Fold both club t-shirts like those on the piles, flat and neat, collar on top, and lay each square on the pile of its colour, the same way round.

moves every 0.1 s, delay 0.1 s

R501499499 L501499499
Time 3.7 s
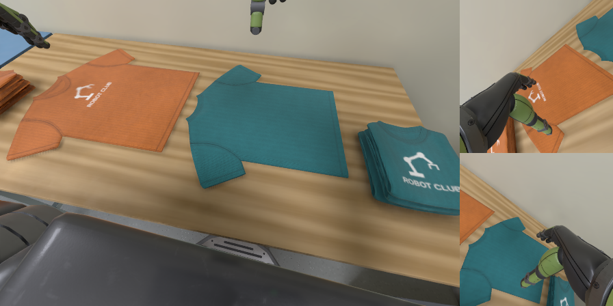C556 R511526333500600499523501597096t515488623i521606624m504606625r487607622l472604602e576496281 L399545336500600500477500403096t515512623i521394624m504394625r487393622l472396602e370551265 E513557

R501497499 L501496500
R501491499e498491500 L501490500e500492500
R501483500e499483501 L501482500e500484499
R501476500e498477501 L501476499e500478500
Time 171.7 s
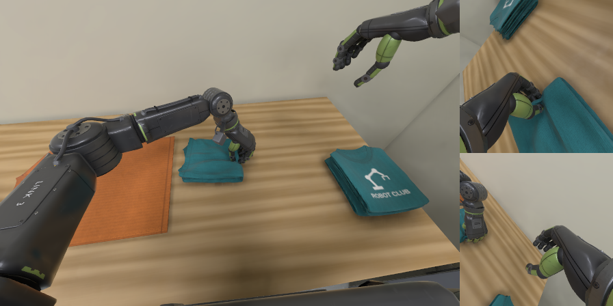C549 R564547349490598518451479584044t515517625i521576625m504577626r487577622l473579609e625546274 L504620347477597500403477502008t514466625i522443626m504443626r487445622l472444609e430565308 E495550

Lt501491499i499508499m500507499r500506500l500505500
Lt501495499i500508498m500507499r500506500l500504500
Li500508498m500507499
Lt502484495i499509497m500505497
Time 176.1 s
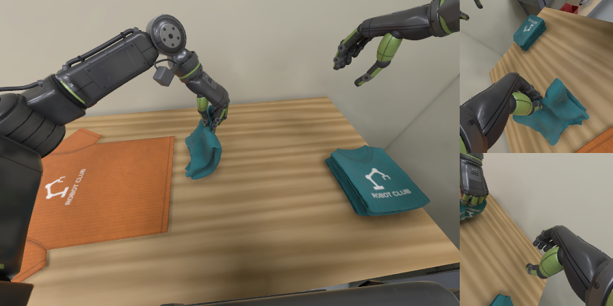C549 R564547349490598518451479584044t515517625i521576625m504577626r487577622l473579609e625546274 L484581347484599501401484502000t514462626i521447626m504448627r487453622l472451609e414549304 E495550

L478480499499500495500
L479480499499500495500
L481480500500500496500e489493494
L484480501500499496500e491492495
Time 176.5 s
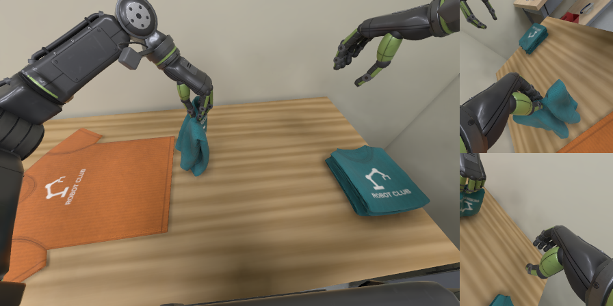C549 R564547349490598518451479584044t515517625i521576625m504577626r487577622l473579609e625546274 L475573347491600500400491502000t514462626i521447626m504448627r487453622l472451609e407547301 E495550

L488480502500497495500e493494496
L490481504500496495500e494495496
L491481506500495494500
L493481507500494494500
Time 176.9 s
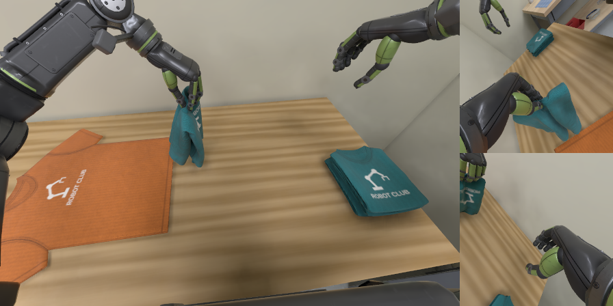C549 R565548349490598518451479584044t515517625i521576625m504577626r487577622l473579609e626546273 L471566349499600500400499498000t514461626i521447626m504448627r487453622l472451609e404546299 E495550

L495484506500495495500
L496486505501496496500
L498491503
L498494502500498499500
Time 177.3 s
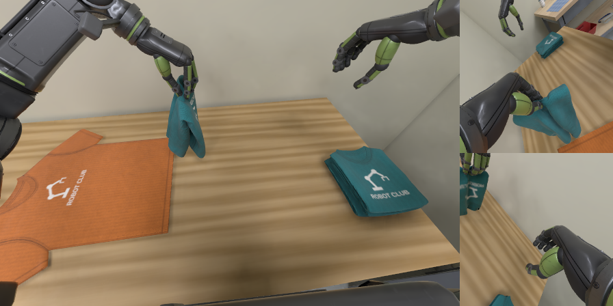C549 R565548349490598518451479584044t515517625i521576625m504577626r487577622l473579609e626546273 L469560352506600501401506491000t514461626i521447626m504448627r487453622l472451609e403544298 E495550

L499497500500499499500
hold
hold
hold
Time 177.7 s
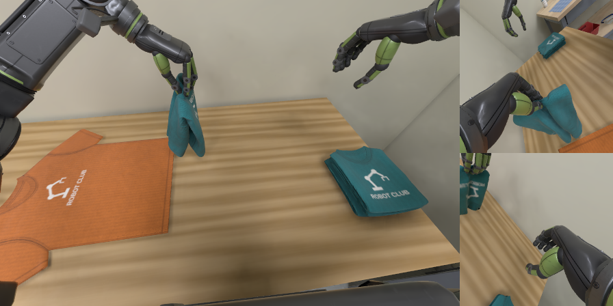C549 R565548349490598518451479585044t515517625i521576625m504577626r487577622l473579609e626546273 L469559352507600501401507490000t513461626i521447626m504448627r487453622l472451609e403544298 E495550

hold
hold
hold
hold
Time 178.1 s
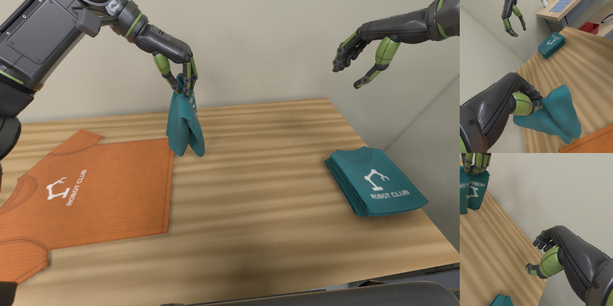C549 R565548349490598518451479584044t515517625i521576625m504577626r487577622l473579609e626546273 L469559352507600501401507490000t513461626i521447626m504448627r487453622l472451609e403544298 E495550

hold
hold
hold
hold
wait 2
